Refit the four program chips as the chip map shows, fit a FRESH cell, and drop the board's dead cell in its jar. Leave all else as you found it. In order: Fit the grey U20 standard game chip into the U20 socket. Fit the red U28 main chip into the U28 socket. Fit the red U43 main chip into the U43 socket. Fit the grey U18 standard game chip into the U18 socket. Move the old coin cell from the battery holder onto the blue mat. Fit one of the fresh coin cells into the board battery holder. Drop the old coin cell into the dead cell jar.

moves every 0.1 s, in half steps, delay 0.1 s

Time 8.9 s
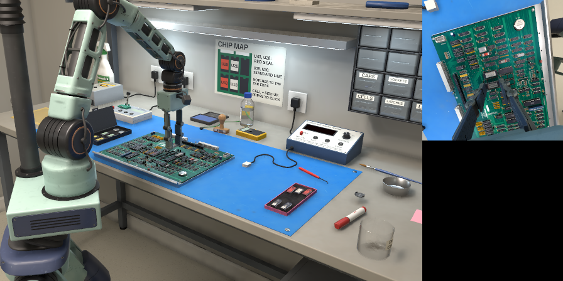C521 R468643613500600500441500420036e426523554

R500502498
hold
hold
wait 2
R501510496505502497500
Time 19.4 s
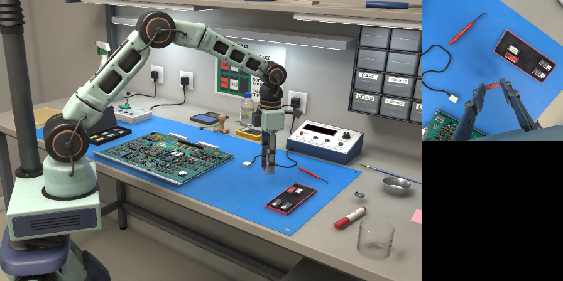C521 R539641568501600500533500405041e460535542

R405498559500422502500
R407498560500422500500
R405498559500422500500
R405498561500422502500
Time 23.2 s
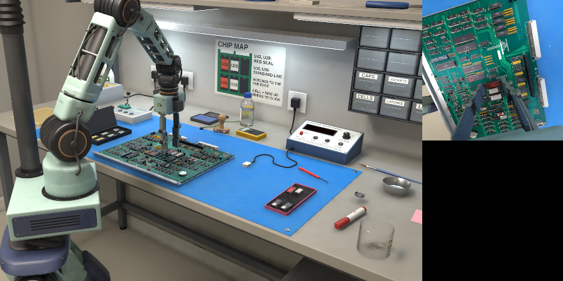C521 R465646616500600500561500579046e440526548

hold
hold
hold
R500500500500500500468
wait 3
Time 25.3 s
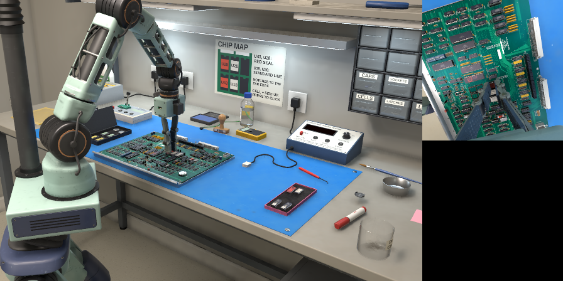C521 R465648616500600501561500580014e441526549

R529456480
R555450461500498500505
R583468446
R598490435500500500504
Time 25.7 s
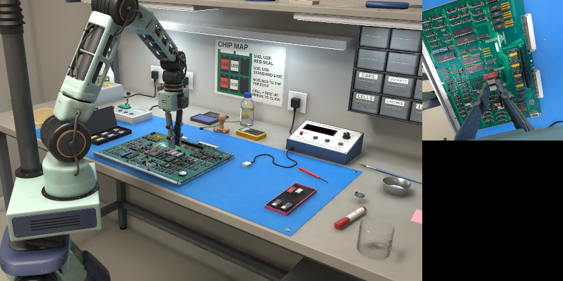C521 R473640610500600500560500580020e440524542

R603500430500498500500
R603500430500498500503
R605500430
R603502430498498498504
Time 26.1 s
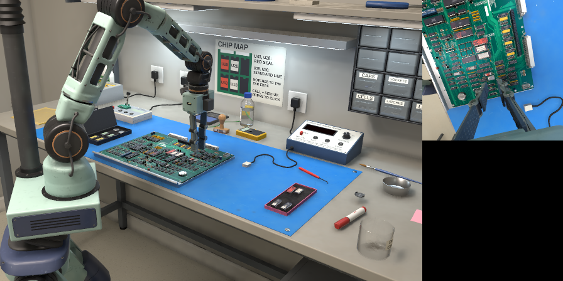C521 R496640595499600501559500580027e447526536

R603502430
R603502430500498500504
R605500430
R605500430498498498503
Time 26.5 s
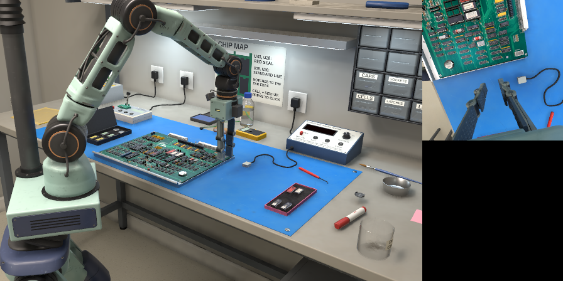C521 R518640579499600501558500581036e457531531

R603500432
R603500430500500498504
R603502430500498498500
R601502432500498498503
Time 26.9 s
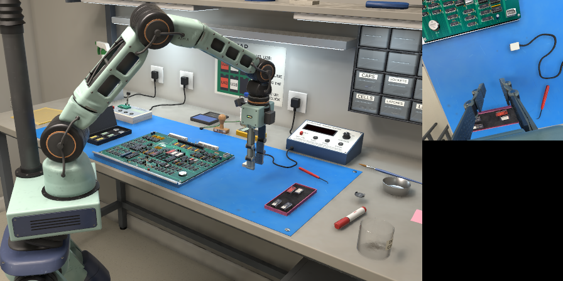C521 R541640563499600500557500582043e469539526

R593504436
R584510442
R552520466
R523528487498498498500
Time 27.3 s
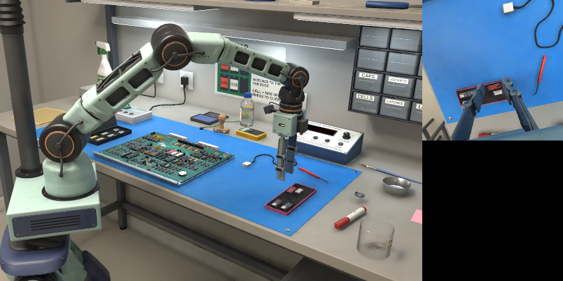C521 R560642550499600501557500582046e479550523

R507520497
hold
R500500502
R500500502
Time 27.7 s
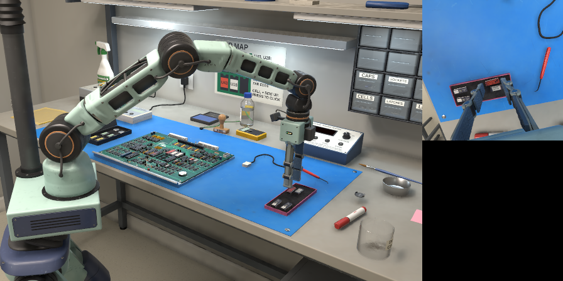C521 R561645549500600500556500583046e480551523

hold
hold
hold
R498512500
R498526500500502500500
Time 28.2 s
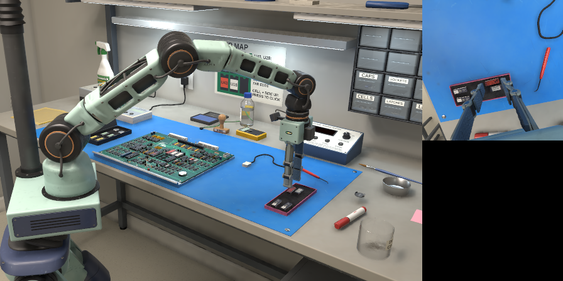C521 R561645549500600500556500583046e480551523

R498530500
R500522500
R500512500
hold
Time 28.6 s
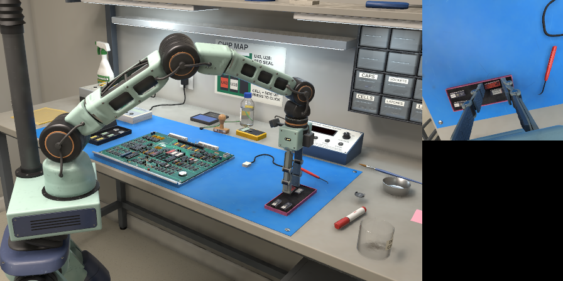C521 R561650549500600500557500582046e481553523

hold
R500502500500500500490
hold
hold
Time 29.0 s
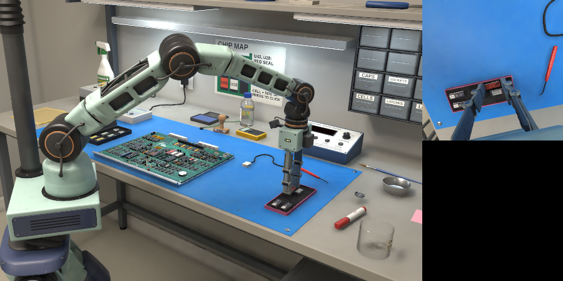C521 R561651549501600500557499582041e481553523

hold
hold
R500502500500500502493
R500502500500500502504
hold
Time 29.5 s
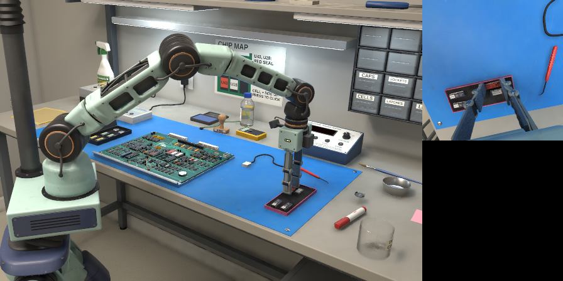C521 R561651549500600500557500582041e481553523

hold
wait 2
R498482500
R493464503500504500500
R472456516500526500500
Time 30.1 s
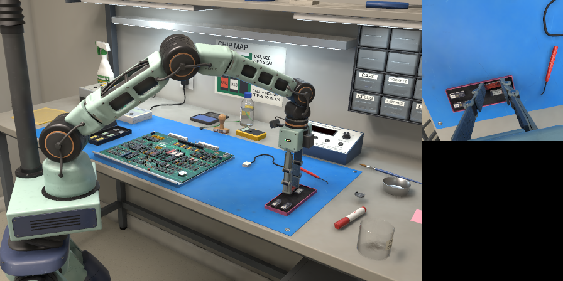C521 R561648549500600500557500582041e480551523

R447462529500548500500
R426476541500566500500
R416490547500574502500
R412498549500578502500
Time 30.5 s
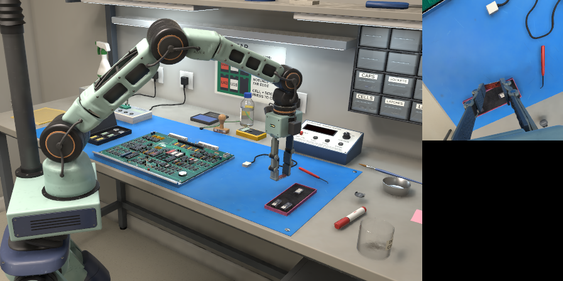C521 R548642556501600500584499554041e469539528

R412498549502580502500
R410496548502580502500
R412498549500580502500
R412500549500580502500
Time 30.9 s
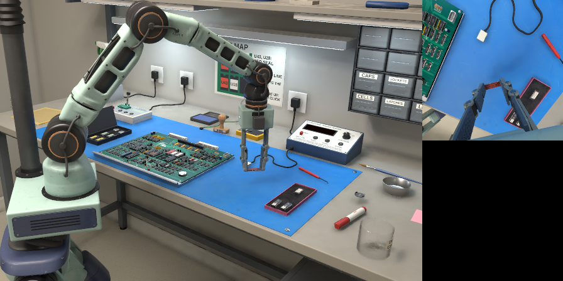C521 R529641567501600500600499498041e456530535

R412498549502580502500
R412498549502580502500
R412498549502580502500
R412498549500578502500
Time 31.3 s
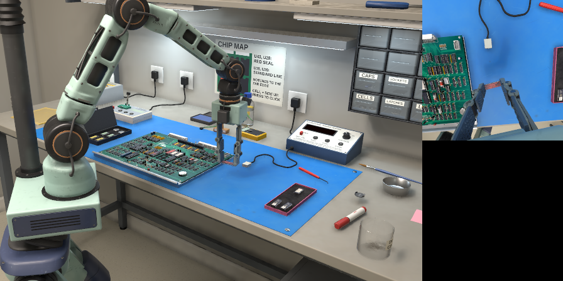C521 R510641578500600500581500441041e444525539

R412498549500580502500
R412498549502580502500
R412498549502580502500
R412498549502580502500
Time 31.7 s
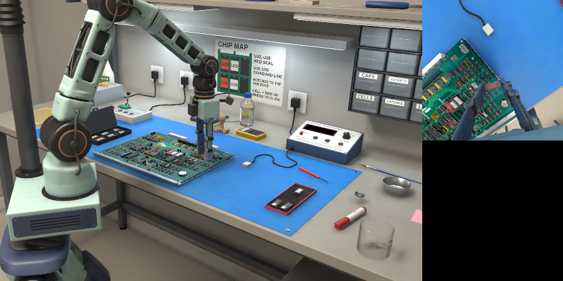C521 R491640589500600500534500406041e433521542

R412498549500578502500
R410498548500580502500
R412500549502580502500
R421504542502572502500
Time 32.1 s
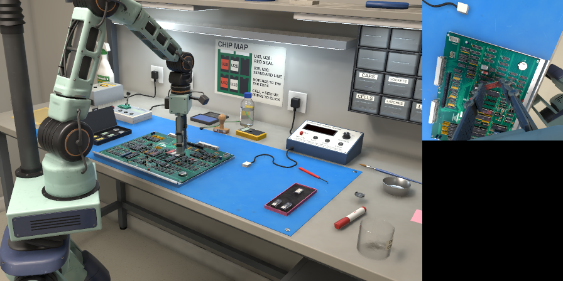C521 R471640600501600499475500403041e425520544

R433508537502562502500
R458518524502538500500
R481526510500518500500
R496520501500506502500
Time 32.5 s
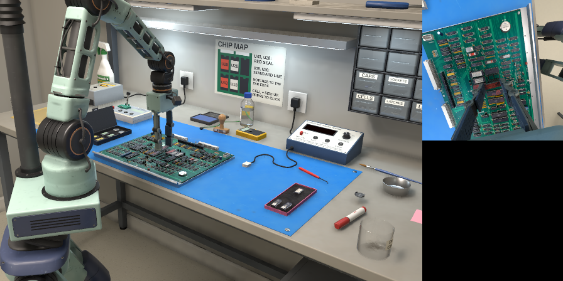C521 R459643607501600500441500419041e423520547

R500508500
hold
hold
hold
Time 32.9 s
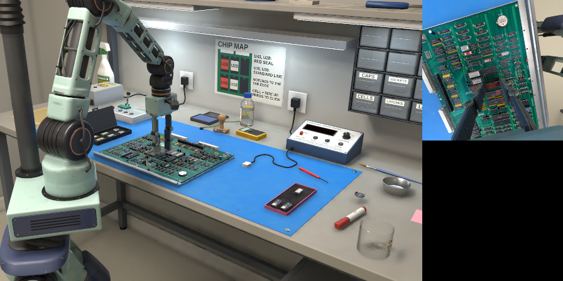C521 R459645607500600500440500420041e423521547

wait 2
R498508502
R496516501
R496516499
R498512500
hold
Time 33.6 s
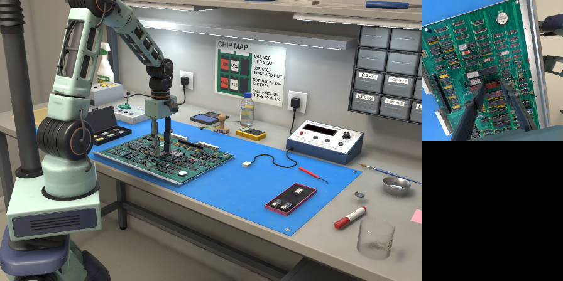C521 R459648607500600500440500420041e424521549

R500502500500502500510
R500500500500502500505
R500500500500500500500
hold
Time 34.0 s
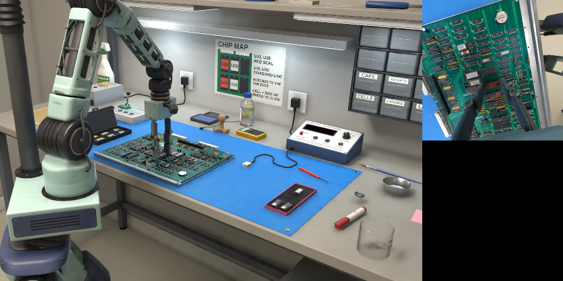C521 R458648607500600500439500420046e424521549

hold
R500494500
R500488500
R500488500
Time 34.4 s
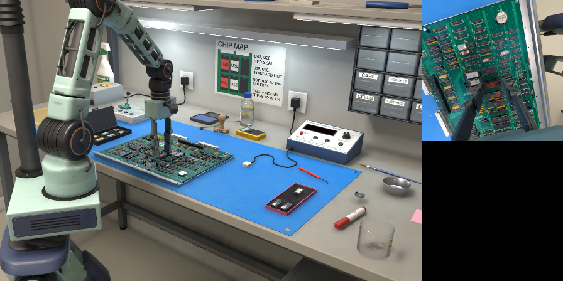C521 R458647607500600500440500420046e424521548

hold
hold
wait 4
R500500500500500500468
hold
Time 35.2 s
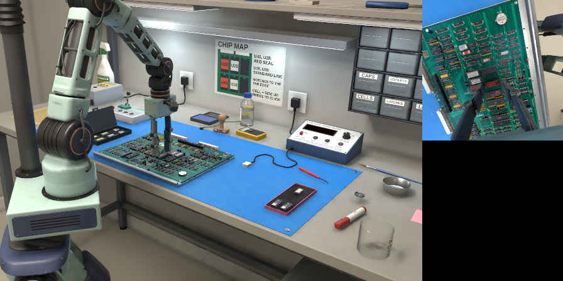C521 R458646607500600500440500420046e423521548

hold
hold
hold
hold
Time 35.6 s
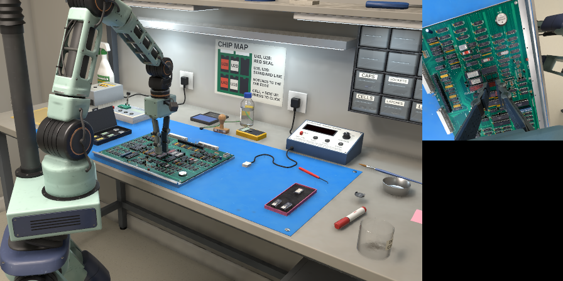C521 R458646607500600500440500420014e423521548

R500504500
R500512500
R498518500
R498516500
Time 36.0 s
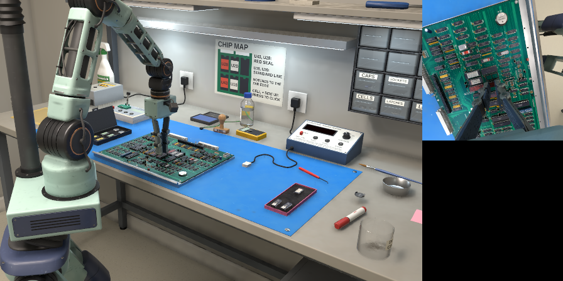C521 R458648607500600500440500420014e424521549

R500514500
R500518500
R500520500
hold
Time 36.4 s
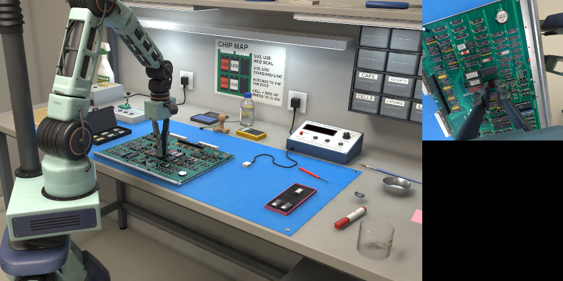C521 R458648607500600500440500420014e424521549

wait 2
R498498500
R502478498
R523456487
R551448470500500500504
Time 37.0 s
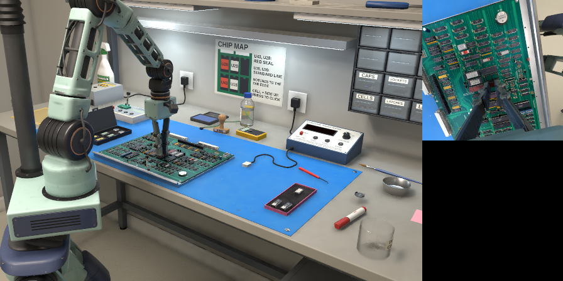C521 R459645606500600500440500420014e423520546

R581468458
R598490452500500500506
R605502447
R606502443500500500503
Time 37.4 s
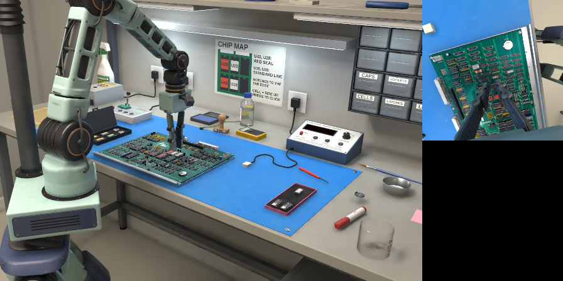C521 R477640597500600500440500420021e428521544

R604500445
R606500445498500498503
R606502443e545518512
R604502445
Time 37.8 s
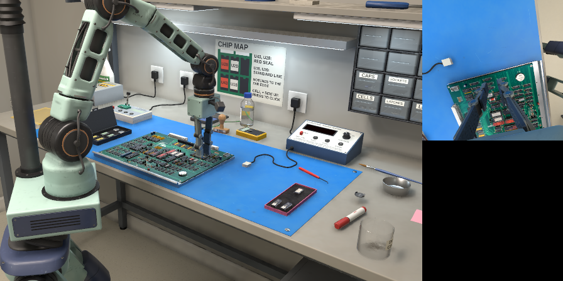C521 R500640584499600500440500420027e438524545

R606500445500500498503
R608500443500500498506
R606502445
R604502447
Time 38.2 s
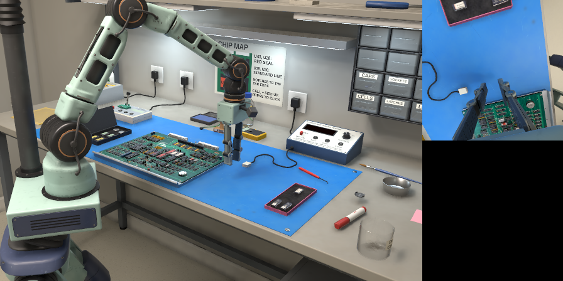C521 R523640571499600500440500420033e452530545

R606500443500502498503
R606500443500502498506
R606502445
R604502447
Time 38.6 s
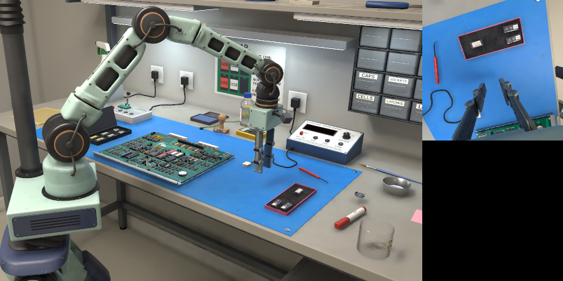C521 R546640559499600501439500421039e468541543

R594506451
R581510456
R551520474
R522526491
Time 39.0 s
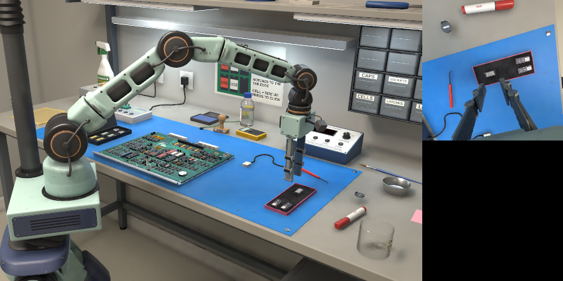C521 R565642548499600501439500421039e480555538

R506520499
R502508500
hold
hold
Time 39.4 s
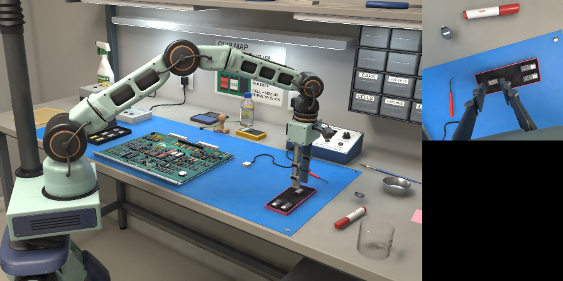C521 R567645548500600501439500421039e481556538

hold
hold
hold
R500512498500498500500
R498524498
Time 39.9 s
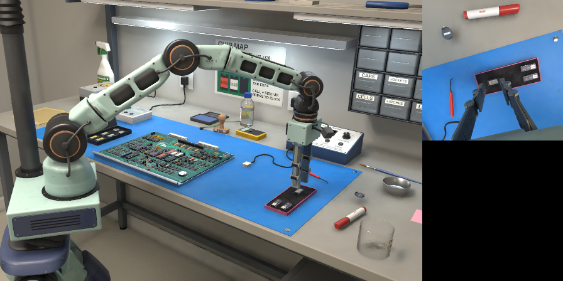C521 R567645548500600501439501420039e481556538

R498526498
R500520500
R500512500
hold
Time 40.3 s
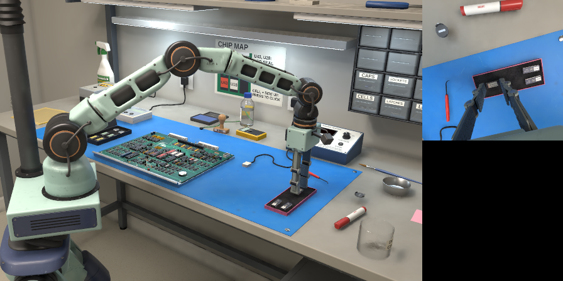C521 R566650547500600501440500420039e482557539

hold
R500498500500500500492
hold
hold
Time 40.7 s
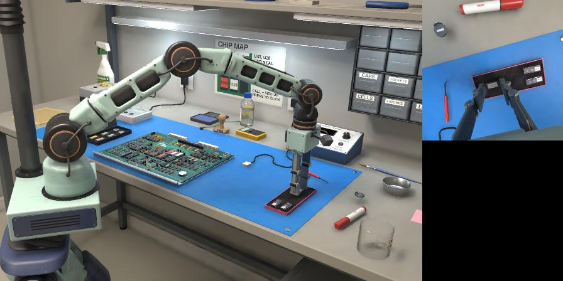C521 R566650547500600501440500420037e482557539

hold
hold
R500500500500500500493
R500500500500500500504
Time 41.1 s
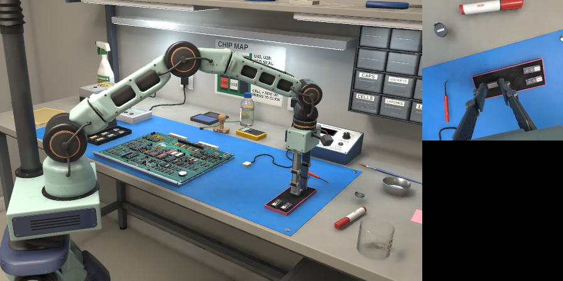C521 R566650547500600501440500420036e482557539

hold
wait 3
R500480502
R493460505
R461454518
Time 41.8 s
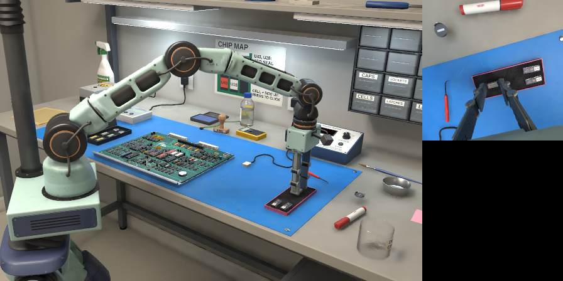C521 R566648548500600501440500420036e481555539

R429464536
R406480549
R396492553
R392498557
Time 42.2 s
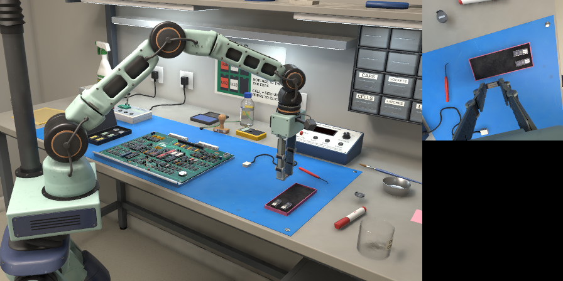C521 R550641556501600501440501420036e466540543

R390498556
R390498556
R390498556
R390498556
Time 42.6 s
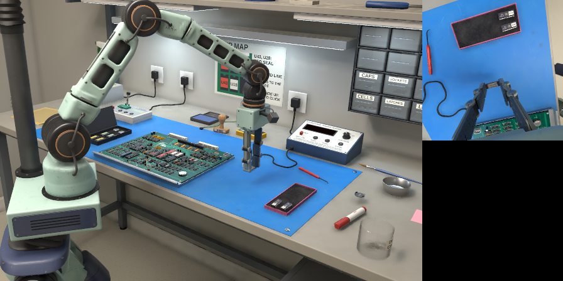C521 R526641569501600500440501420036e449529545

R387498558
R392498557
R389498558
R389498558
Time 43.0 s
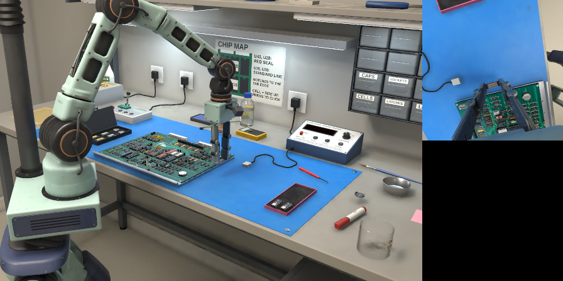C521 R503640582501600500440501420036e436523544

R392498557
R392498557
R392498557
R399502552
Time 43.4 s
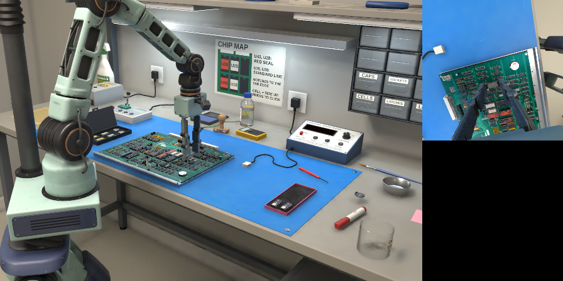C521 R479640594501600500440501420036e425520543

R415508545
R447518528
R477526513
R493522505
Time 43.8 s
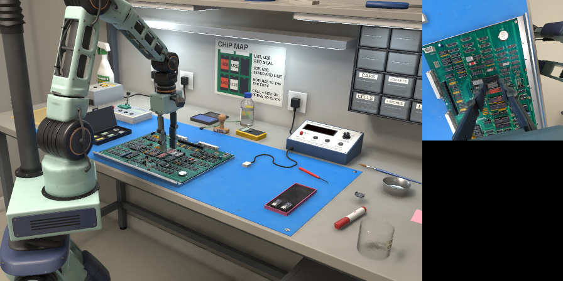C521 R463643603501600500440500420036e423520546

hold
hold
hold
hold
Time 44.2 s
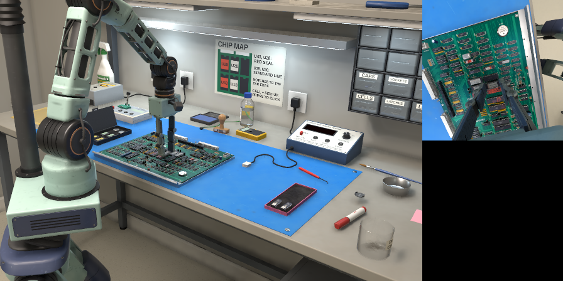C521 R463645603500600500440500420036e423520546

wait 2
R498508502
R493516503
R493518503
R498514502
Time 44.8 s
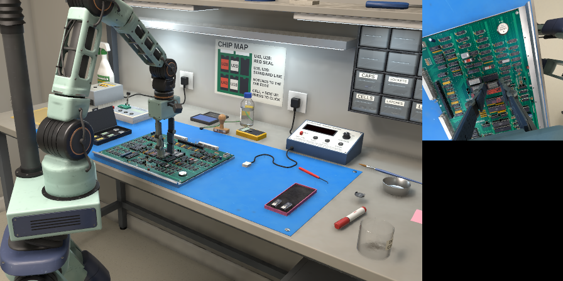C521 R462647603500600500440500420036e424521547

hold
R500502500500500500510
R500500500500500500505
hold
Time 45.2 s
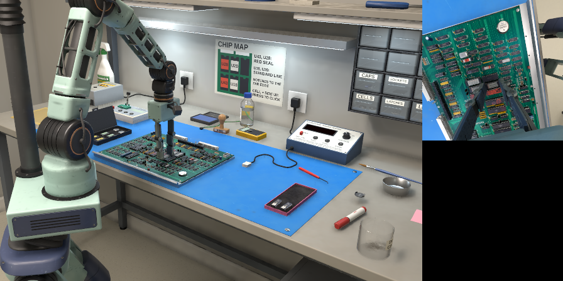C521 R462648603500600500440500420041e424521548

hold
hold
R500494500
R500488500
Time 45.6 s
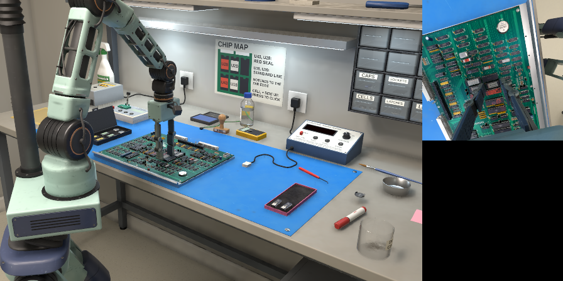C521 R462648603500600500440500420041e424521548

R500488500
hold
hold
hold
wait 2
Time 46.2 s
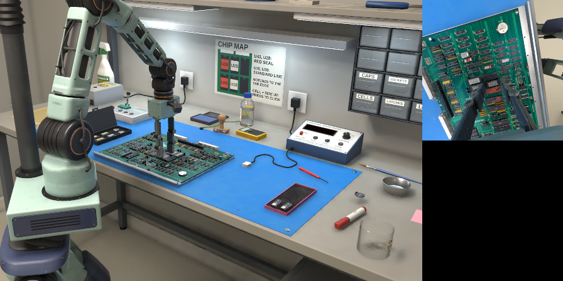C521 R462646603500600500440500420041e423520547

hold
R500500500500500500473
hold
hold
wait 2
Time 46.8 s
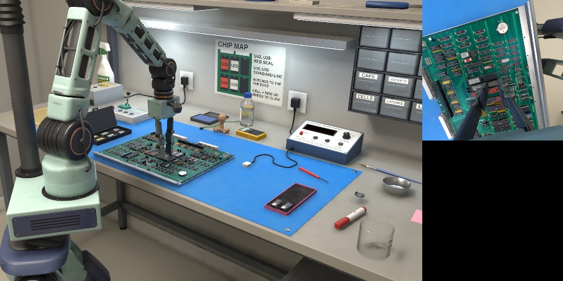C521 R462646603500600500440500420014e423520547

hold
R500504500
R500512500
R500518498
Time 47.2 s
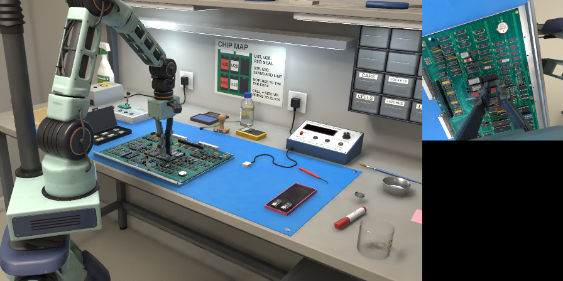C521 R462647603500600500440500420014e424521547

R500516500
R500514500
R500516500
R500518500
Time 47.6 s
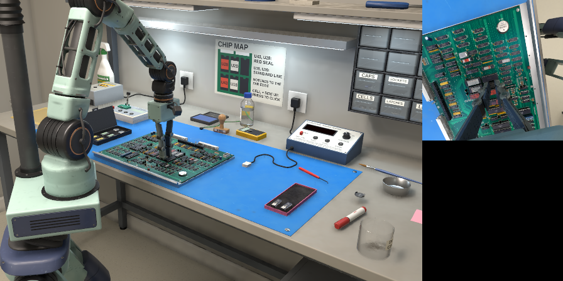C521 R462648603500600500440501420014e424521548

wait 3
R500500500
R502482498500498502500
R509462486500480500500
R516454471500460498505
